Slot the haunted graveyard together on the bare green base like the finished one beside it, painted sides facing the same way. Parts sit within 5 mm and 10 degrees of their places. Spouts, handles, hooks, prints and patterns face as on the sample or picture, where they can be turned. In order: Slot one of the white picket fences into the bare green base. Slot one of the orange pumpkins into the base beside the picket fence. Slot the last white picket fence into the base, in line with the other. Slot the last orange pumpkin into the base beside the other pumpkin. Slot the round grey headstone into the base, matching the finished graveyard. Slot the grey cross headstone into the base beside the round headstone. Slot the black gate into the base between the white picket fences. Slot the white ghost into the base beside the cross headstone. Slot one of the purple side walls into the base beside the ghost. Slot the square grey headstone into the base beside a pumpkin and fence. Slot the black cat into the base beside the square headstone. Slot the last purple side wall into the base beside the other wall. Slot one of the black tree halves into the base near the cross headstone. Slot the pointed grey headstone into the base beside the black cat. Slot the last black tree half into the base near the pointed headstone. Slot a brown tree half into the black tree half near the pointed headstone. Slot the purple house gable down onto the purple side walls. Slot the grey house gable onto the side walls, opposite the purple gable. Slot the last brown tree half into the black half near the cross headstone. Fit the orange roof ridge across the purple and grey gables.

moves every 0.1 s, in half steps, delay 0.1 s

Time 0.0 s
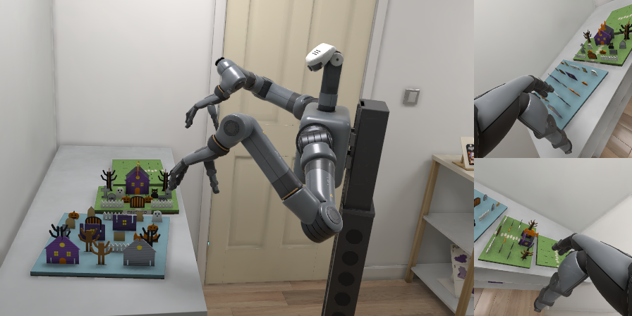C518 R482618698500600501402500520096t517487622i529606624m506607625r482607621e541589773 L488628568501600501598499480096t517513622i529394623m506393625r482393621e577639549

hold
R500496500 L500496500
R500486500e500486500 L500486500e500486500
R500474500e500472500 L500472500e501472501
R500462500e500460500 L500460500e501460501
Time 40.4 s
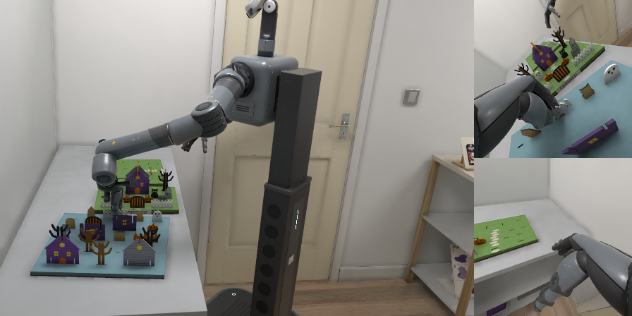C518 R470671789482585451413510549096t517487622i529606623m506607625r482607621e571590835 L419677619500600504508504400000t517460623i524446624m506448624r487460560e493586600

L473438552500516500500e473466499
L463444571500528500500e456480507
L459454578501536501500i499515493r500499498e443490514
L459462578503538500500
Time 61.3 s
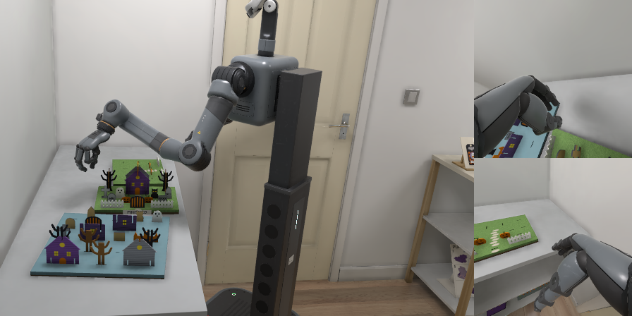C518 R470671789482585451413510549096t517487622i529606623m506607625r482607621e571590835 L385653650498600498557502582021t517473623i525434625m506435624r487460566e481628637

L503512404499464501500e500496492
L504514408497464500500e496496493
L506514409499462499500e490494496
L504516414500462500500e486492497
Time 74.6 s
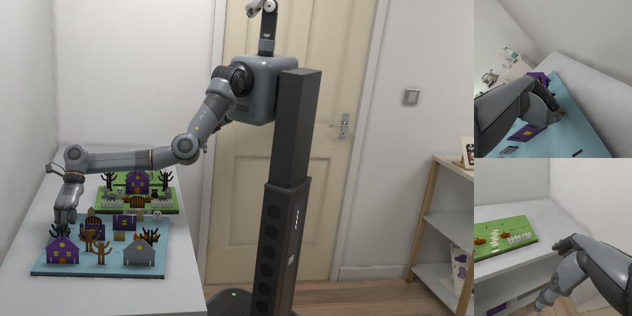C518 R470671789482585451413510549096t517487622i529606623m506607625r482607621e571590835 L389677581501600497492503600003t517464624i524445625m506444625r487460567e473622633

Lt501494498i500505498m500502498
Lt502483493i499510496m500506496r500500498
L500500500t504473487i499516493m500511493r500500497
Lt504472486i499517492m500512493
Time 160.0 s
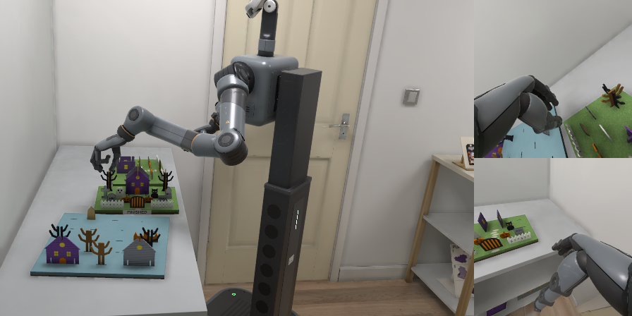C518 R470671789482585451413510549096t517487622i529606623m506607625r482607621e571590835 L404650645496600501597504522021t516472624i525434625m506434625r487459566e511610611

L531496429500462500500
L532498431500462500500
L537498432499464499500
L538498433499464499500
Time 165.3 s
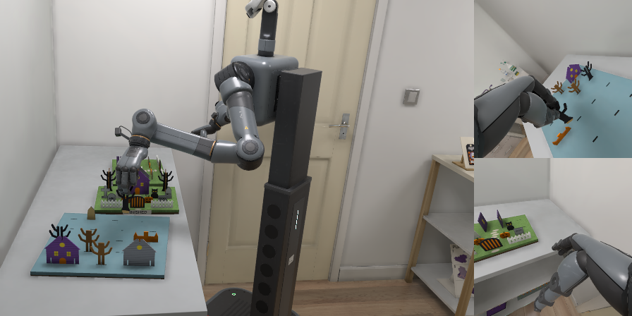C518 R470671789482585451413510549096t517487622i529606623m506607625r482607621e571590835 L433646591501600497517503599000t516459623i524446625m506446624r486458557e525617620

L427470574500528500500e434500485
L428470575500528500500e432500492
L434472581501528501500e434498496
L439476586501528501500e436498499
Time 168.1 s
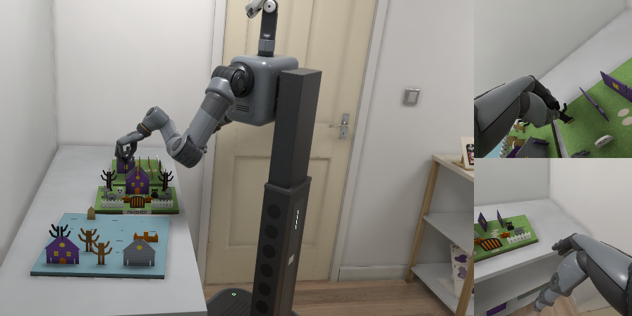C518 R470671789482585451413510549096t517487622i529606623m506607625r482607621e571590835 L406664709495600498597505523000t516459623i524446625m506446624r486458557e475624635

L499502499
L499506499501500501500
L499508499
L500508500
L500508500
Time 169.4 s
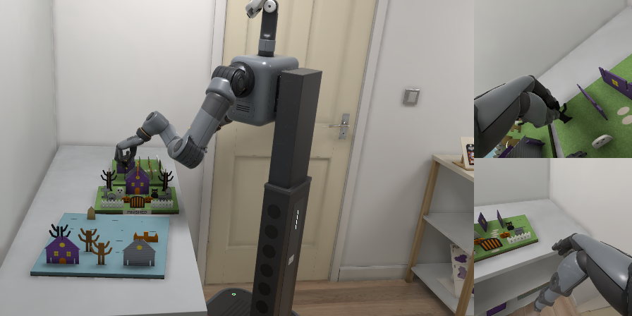C518 R470671789482585451413510549096t517487622i529606623m506607625r482607621e571590835 L406669709494600498597506523000t516459623i524446625m506446624r486458557e476625635

L500506497t502486495i499509497m500506497
L499504499t500499500i500501500m500501500
Lt500501500i500499500m500499500
L500502500t500501500i500499500m500498500
L501500499t500501499i500498499
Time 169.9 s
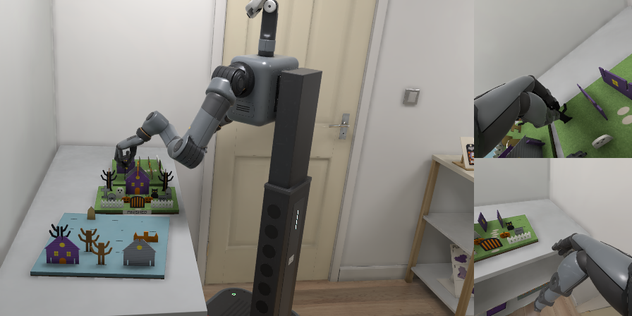C518 R470671789482585451413510549096t517487622i529606623m506607625r482607621e571590835 L406669709494600498597506523000t516461624i524445625m506445624r486458557e476625635

L501496499499500501500t500502500i500497500m500497500
L499486499t501509500i501489500m500492500r500501503
L499474499t501510500i501490500m500491500r500501505
L493456493i501494499r500501505
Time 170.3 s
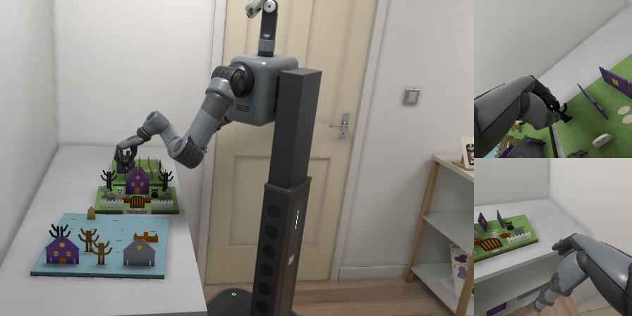C518 R470671789482585451413510549096t517487622i529606623m506607625r482607621e571590835 L406668709494600498597506523007t516465623i525440625m506441624r487458558e476625635

L482442484r500501505e482484490
L458446466500496500500t500501500r500501505e479478484
L435462446500492500500e480476483
L424482435501490499500
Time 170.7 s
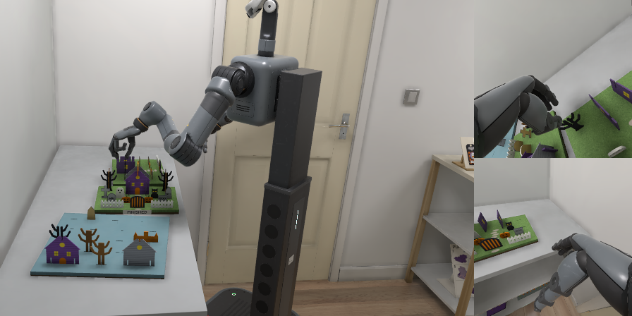C518 R470671789482585451413510549096t517487622i529606623m506607625r482607621e571590835 L401657705494600498597507524021t517472623i525434624m506434624r487460564e473622633

L418494432501486499500
L418500432500482500500
L419500434499478501500
L421502432499476501500e472486509
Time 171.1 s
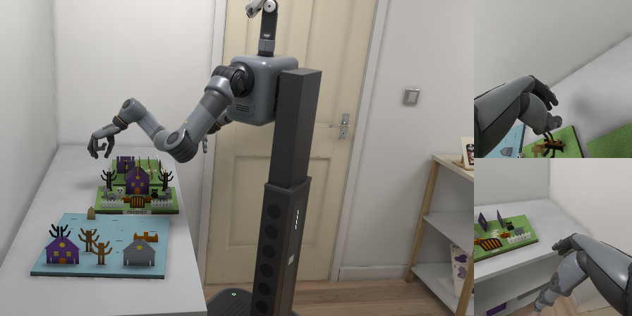C518 R470671789482585451413510549096t517487622i529606623m506607625r482607621e571590835 L384655690495600498594505534021t517472623i525434624m506434624r487460566e469619631

L424504429500472500500e470486510
L436504419500470500500e477488509
L453504411500468500500e486490503
L477504407500464500500
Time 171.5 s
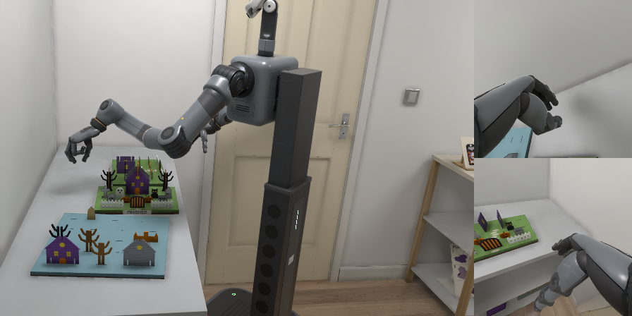C518 R470671789482585451414510549096t517487622i529606623m506607625r482607621e571590835 L368656674496600497585505552021t517472623i525434624m506434624r487460566e463616634

L504504408500464500500
L528506415500464500500
L541504425500464500500
L547504433500464500500
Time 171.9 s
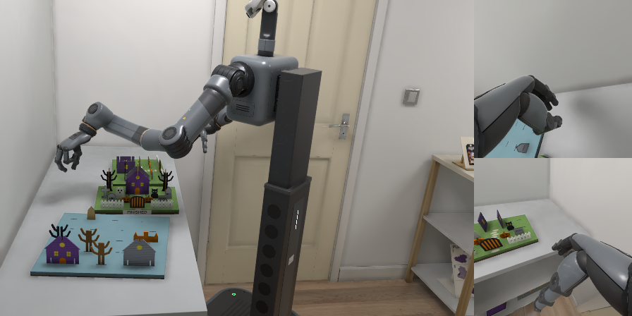C518 R470671789482585451413511549096t517487622i529606623m506607625r482607621e571590835 L368657655498600497568504573021t517472623i525434624m506434624r487460566e466616631

L548504438499464499500e530506482
L548504443499464499500e527504484
L545504446500462500500e524508490
L544504448500462500500
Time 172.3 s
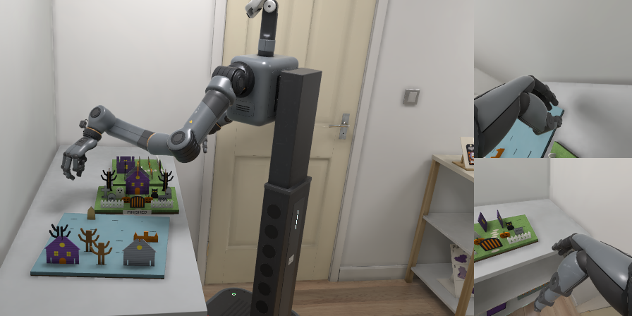C518 R470671789482585451413511549096t517487622i529606623m506607625r482607621e571590835 L378658641499600496546504589021t517472623i525434624m506434624r487460566e473617627

L542504449500464497500
L541506450500464497500
L540508452500464500500
L540514452500464500500
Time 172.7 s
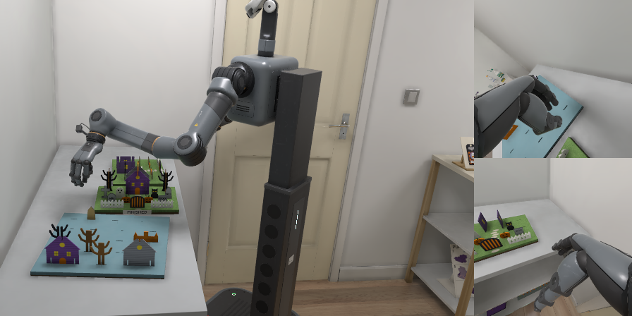C518 R470671789482585451413510549096t517487622i529606623m506607625r482607621e571590835 L388659630501600497520503598021t517472623i525434624m506434624r487460566e478620627

L538520453501466499500
L534532458500474497500e520504497
L530544465499484499500
L518540476500492500500
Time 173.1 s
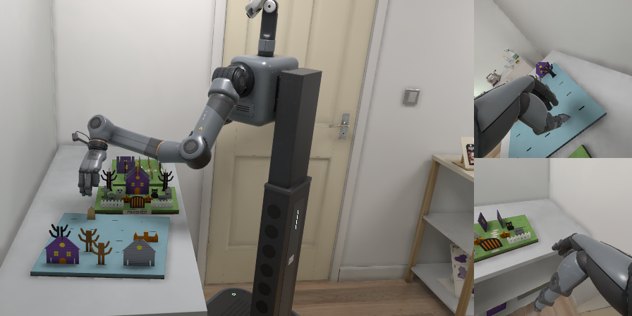C518 R470671789482585451413510549096t517487622i529606623m506607625r482607621e571590835 L396663620502600498495503600021t517472623i525434624m506434624r487460566e482622627

L507530490
L501516499
hold
hold
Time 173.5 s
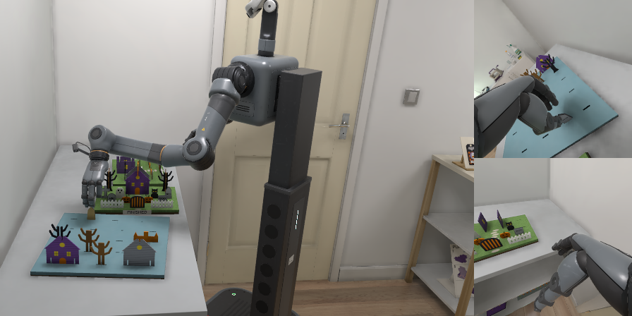C518 R470671789482585451413510549096t517487622i529606623m506607625r482607621e571590835 L399670616502600498492502600021t517472623i525434624m506434624r487460566e485623627

hold
L500512503499504501500t500498500i500501500m500502500
L499524504499508501500t500496500i500503500m500505500
L500532503499506501500
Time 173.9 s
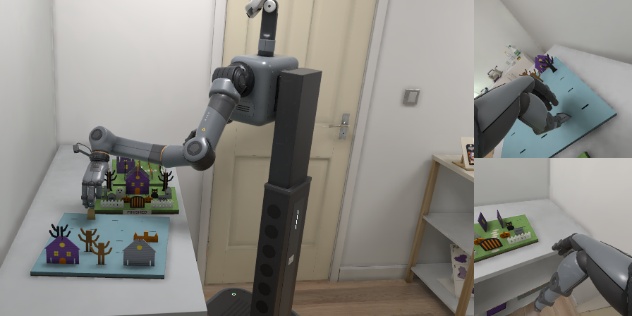C518 R470671789482585451413510549096t517487622i529606623m506607625r482607621e571590835 L399672617501600497494503600020t517471623i525435624m506435624r487460566e485623627

L499532501500504503500t500496500i500503500m500505500
L500524500t500497500i500503500m500505500
L501514501500502500500t500497500i500503500m500505500
Lt500497500i500504500m500505500
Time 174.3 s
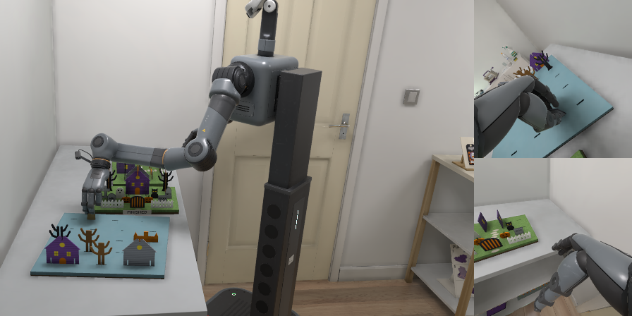C518 R470671789482585451413510549096t517487622i529606623m506607625r482607621e571590835 L398678617500600497496503600010t517467623i525439624m506442625r487460566e486624628

L500502500t500497500i500504500m500505500
Lt500497500i500504500m500505500
L500500500t500497500i500504500
Lt500500501i500504500m500500499
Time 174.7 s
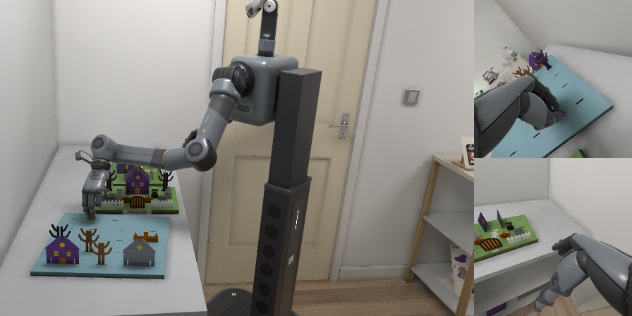C518 R470671789482585451413510549096t517487622i529606623m506607625r482607621e571590835 L398678617500600497497503600002t517464623i524443624m506447625r487460566e486624628

Lt500501500i500504500m500500499
Lt500498499i500500501m500502499
Lt501487496i500504498m500507498r500500499
L500498500t502477491i499510495m500512494r500500497
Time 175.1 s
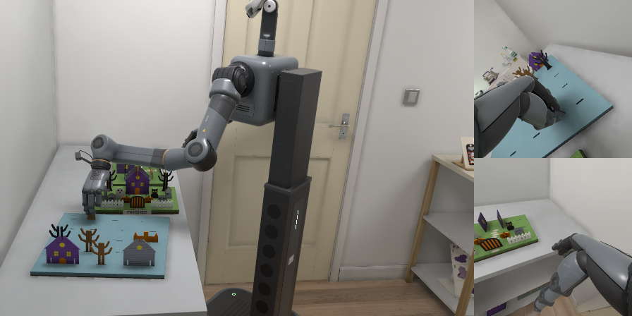C518 R470671789482585451413510549096t517487622i529606623m506607625r482607621e571590835 L398678617500600497497503600001t517464623i524445625m506447625r487460566e486624628

L500488500t504471487i499514493m500515492
L500472503t504473488i499513494r500500497
L493454516r500500497e490492493
L484440533500504500500i499513494
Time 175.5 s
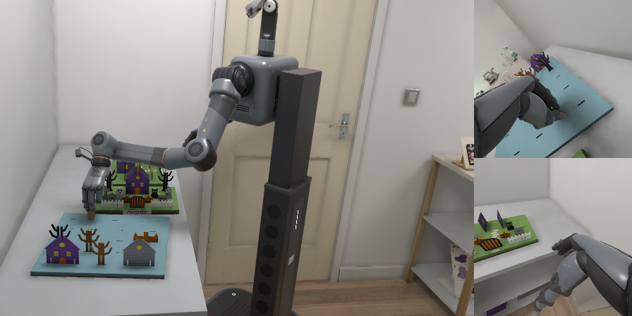C518 R470671789482585451413510549096t517487622i529606623m506607625r482607621e571590835 L398674618500600497497503600000t517461623i524446624m506448624r487460563e487624628

L472438554500516500500r500500497
L462446572500528500500
L459458581499534499500m500515491r500499497
L458466582499536499500
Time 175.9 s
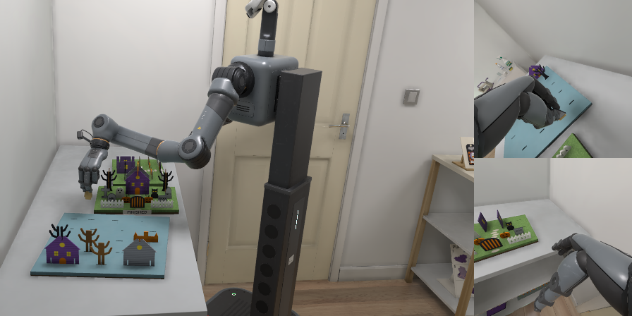C518 R470671789482585451413510549096t517487622i529606623m506607625r482607621e571590835 L391662631500600497512503599000t517461623i524446624m506448625r487460560e481622628

L458472585500538500500e462488510
L456474586500538500500r500499498e460486511
L453474589499538501500
L452476593500538503500
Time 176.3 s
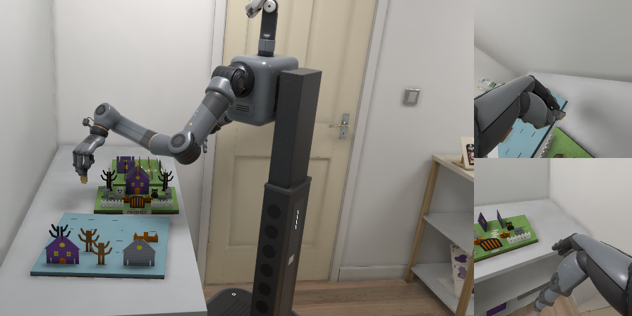C518 R470671789482585451413510549096t517487622i529606623m506607625r482607621e571590835 L382656649499600496539504592000t517461623i524446624m506449624r487458557e472620631

L453476595501538501500
L455476596500536500500
L462478600500534500500
L468480603501532501500e459488538
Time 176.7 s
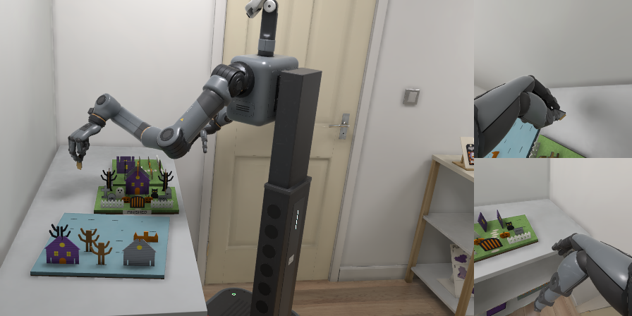C518 R470671789482585451413510549096t517487622i529606623m506607625r482607621e571590835 L372651667498600496560505580000t517461623i524446624m506449624r486458556e462618638

L479484606501532501500
L490488606500530500500
L502492609500528500500
L513496609501526501500
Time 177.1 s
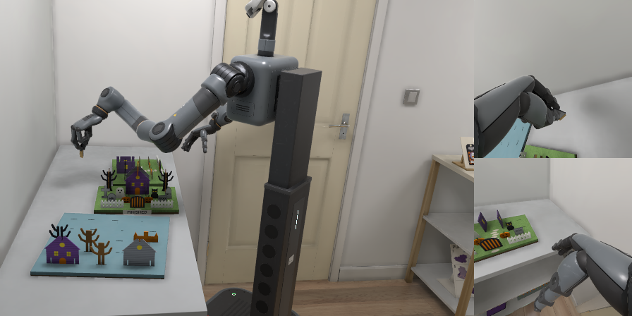C518 R470671789482585451413510549096t517487622i529606623m506607625r482607621e571590835 L367648693496600496579505561000t517461623i524446624m506449624r486458556e454616647

L527502606501526501500e490506538
L537506602501524501500e493506535
L547510598500522500500e499510535
L555512595500520500500e504514538
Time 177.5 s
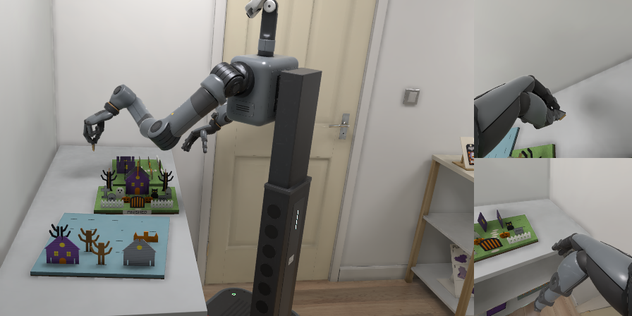C518 R470671789482585451413510549096t517487622i529606623m506607625r482607621e571590835 L373648716495600497589506545000t517461623i524446624m506449624r486458556e451618656

L560516590500518500500e509514537
L562516588501516501500e510514538
L564518589500514500500e509514542
L564520589501514499500e509512548
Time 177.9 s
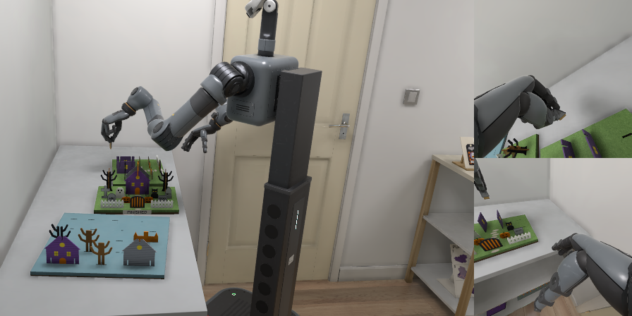C518 R470671789482585451413510549096t517487622i529606623m506607625r482607621e571590835 L386652736494600497594506533000t517461623i524446624m506449624r486458556e453620665

L562524588501512499500
L562530585500510500500
L559540582500508500500
L554548576500506500500
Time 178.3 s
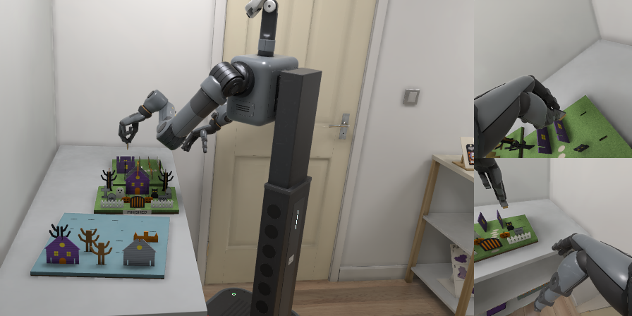C518 R470671789482585451413510549096t517487622i529606623m506607625r482607621e571590835 L400657756494600498597506525000t517461623i524446624m506449624r486458556e455623676

L542558559
L530562541e514504528
L516552521
L504534507
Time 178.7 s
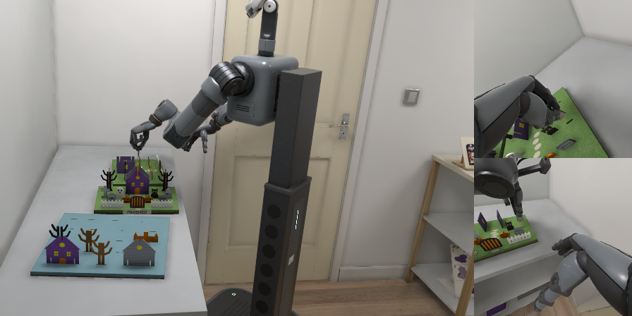C518 R470671789482585451413510549096t517487622i529606623m506607625r482607621e571590835 L408670767494600497597506523000t517461623i524446624m506449624r486458556e459625686

L500516500m500516490r500499500
hold
L501500499
hold
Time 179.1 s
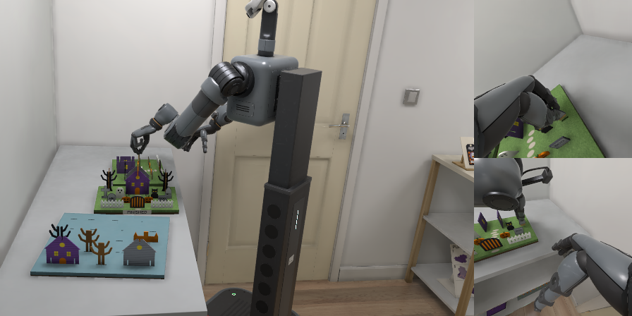C518 R470671789482585451413510549096t517487622i529606623m506607625r482607621e571590835 L408673768494600498597506523000t517461623i524446624m506449624r486457556e460625687

L499500499500502500500
L496504499501510496500
L496508499501516490500
L497508497500512492500
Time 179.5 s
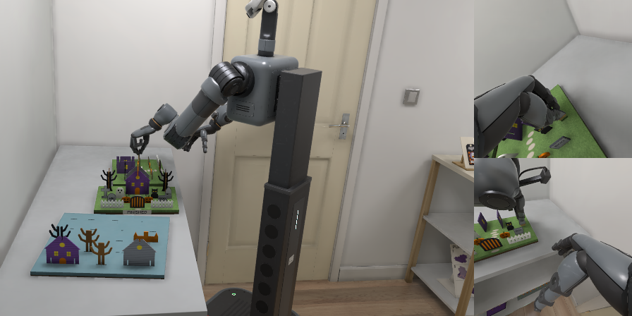C518 R470671789482585451413510549096t517487622i529606623m506607625r482607621e571590835 L408674768496600499598504518000t517461623i524446624m506449624r486457556e460625686

L499506499
L501508501
L501510501
L500512500
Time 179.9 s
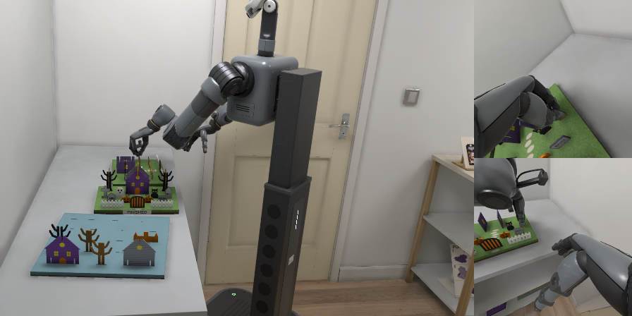C518 R470671789482585451413510549096t517487622i529606623m506607625r482607621e571590835 L408675768499600499599501515000t517461623i524446624m506449624r486457556e459625685

L500514500
L501514499
L500512497
L499510499
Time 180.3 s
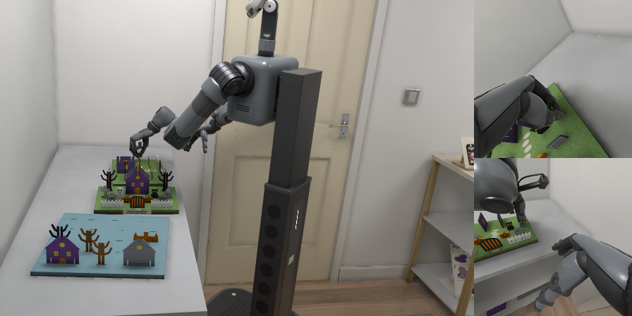C518 R470671789482585451413510549096t517487622i529606623m506607625r482607621e571590835 L408677768499600499599501515000t517461623i524446624m506449624r486457556e460625685

hold
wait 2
Lt502486495i500506498m500508496
L501504499t500499500i500501500m500501500
Lt500501500i500499500m500499500
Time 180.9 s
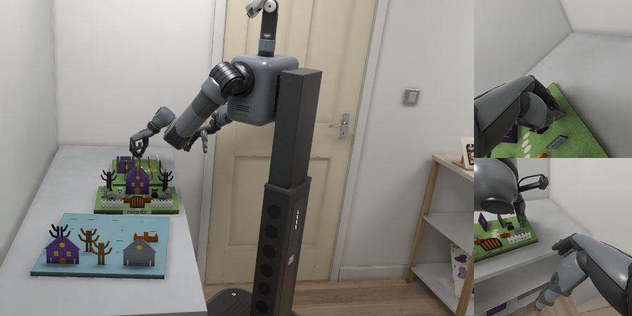C518 R470671789482585451413510549096t517487622i529606623m506607625r482607621e571590835 L408677768499600499599501515000t517461623i524446624m506449624r486457556e460625685

L499504499t500502500i500499500m500499500
L499502499t500501499i500498499m500498499
L500496500t500502500i500497500m500497500
L500486500t500508500i501491500m500489500r500502504
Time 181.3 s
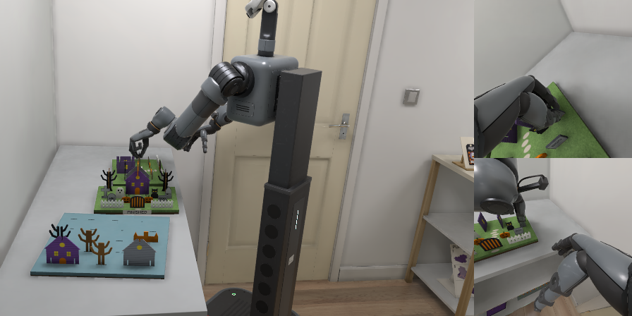C518 R470671789482585451413511549096t517487622i529606623m506607625r482607621e571590835 L408678768499600499599501515002t517464623i524444624m506447624r486457556e460625685

L500474497t500509500m500489500r500503506
L499456484t500506500i501494500r500503507
L497442469r500501506
L494444441i500498500r500500504e490500445
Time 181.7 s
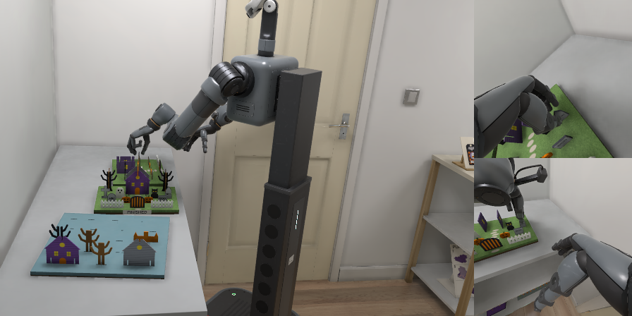C518 R470671789482585451413510549096t517487622i529606623m506607625r482607621e571590835 L408672766499600499599501515019t517472623i525436624m506436624r487460562e459625683

L493452414500496500500e493500425
L493462400500494500500r500500501e501502417
L491468395500494500500r500500501e508502415
L491474395497492500500e513498417
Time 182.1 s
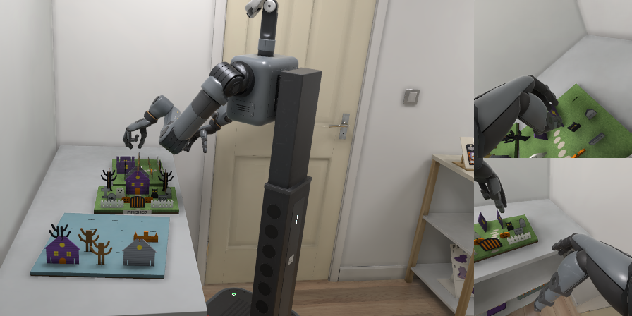C518 R470671789482585451413510549096t517487622i529606623m506607625r482607621e571590835 L406661750499600499599501517021t517472623i525434624m506435624r487460566e459626668

L491478395497490500500
L491480395500488500500
L490480394500488500500
L490480394499488499500e524484425
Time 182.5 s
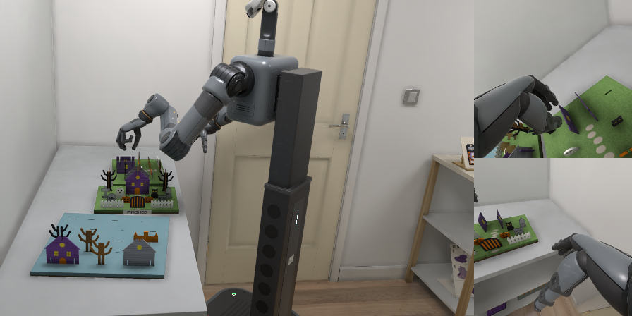C518 R470671789482585451413510549096t517487622i529606623m506607625r482607621e571590835 L405656727499600499597501524021t517472623i525434624m506435624r487460567e463625650

L491480395499486499500e525480429
L491482395499484501500e531480432
L491482395499484501500e535478436
L491484395499482499500e538478442
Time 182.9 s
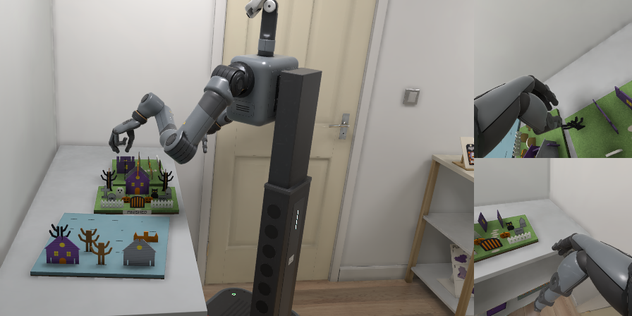C518 R470671789482585451413510549096t517487622i529606623m506607625r482607621e571590835 L403652704499600499594501534021t517472623i525434624m506435624r487460567e470621634

L490486394499482499500e541478448
L490488394499480501500e542478452
L490488394499478501500e542480458
L490490394500478500500e542482463
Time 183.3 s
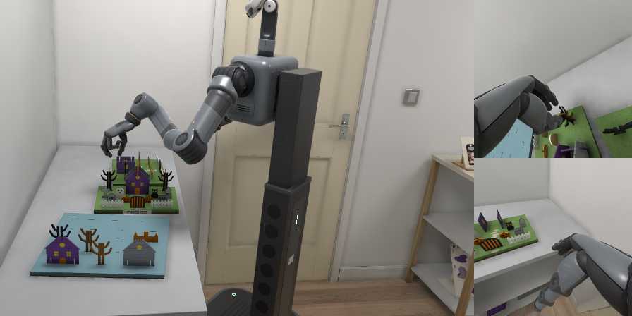C518 R470671789482585451413510549096t517487622i529606623m506607625r482607621e571590835 L401649683499600499590501544021t517472623i525434624m506435624r487460567e479616622

L491490393500476500500e541484470
L491492393497474500500e538488476
L491496395497474500500e534488480
L490496394499474501500e530490484
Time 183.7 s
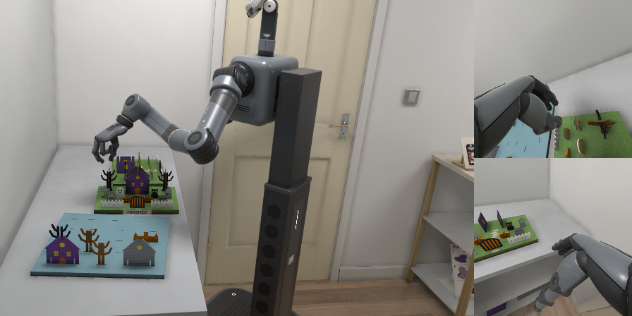C518 R470671789482585451413510549096t517487622i529606623m506607625r482607621e571590835 L399646657500600499579501561021t517472623i525434624m506435624r487460567e488613615

L491496393500472500500e525494489
L491500393499470499500e520496491
L491500393497470500500e511496494
L490502394499468501500e507496496
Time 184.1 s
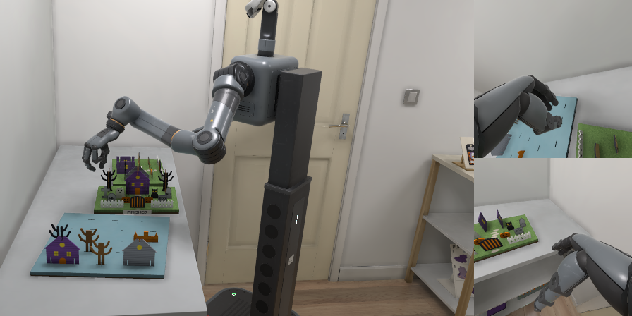C518 R470671789482585451413510549096t517487622i529606623m506607625r482607621e571590835 L397646634500600499564501577021t517472623i525434624m506435624r487460567e494611613

L490502394499466501500e500496497
L490504394500466500500e493496499
L490504394500466500500e486496500
L491504395499464501500e480496500
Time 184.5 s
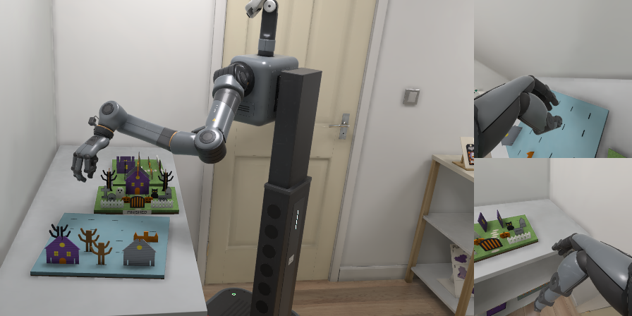C518 R470671789482585451413510549096t517487622i529606623m506607625r482607621e571590835 L396647610500600499543501590021t517472623i525434624m506435624r487460567e494610612

L491504395497462500500e473494501
L491506398497462500500e466492503
L491510401499464501500e462490504
L490520402500466500500e459490507
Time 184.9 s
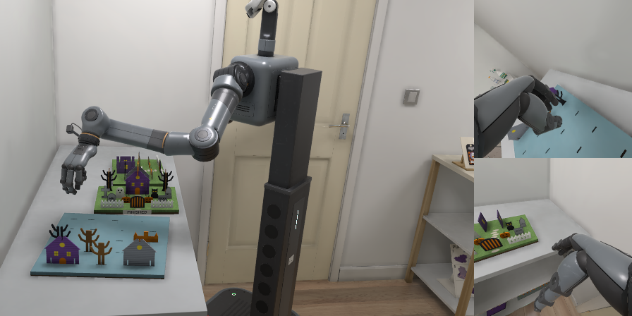C518 R470671789482585451413510549096t517487622i529606623m506607625r482607621e571590835 L394648587501600498517502599021t517472623i525434624m506435624r487460567e489609612

L490528405500468500500e455488509
L493540422499478501500
L494548443
L496544470497498500500
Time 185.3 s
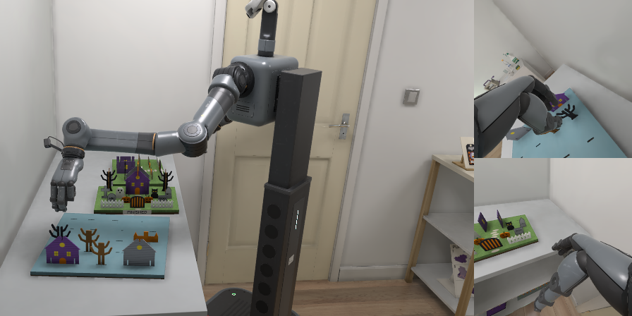C518 R470671789482585451413510549096t517487622i529606623m506607625r482607621e571590835 L393654567501600499494501600021t517472623i525434624m506435624r487460567e479607614

L499530490
L500514500
hold
L499502501
